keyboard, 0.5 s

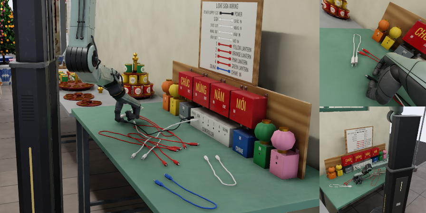R -147 542 1939, -10 99 12, 78 0 63, 9, tips 22 36 129, 23 77 130, 8 52 89, -13 49 80. Base. Camera 546, 0 23 97, 100 -2 0

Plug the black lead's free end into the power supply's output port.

> f6 x6 thumb 0 4 1 index 1 -5 0
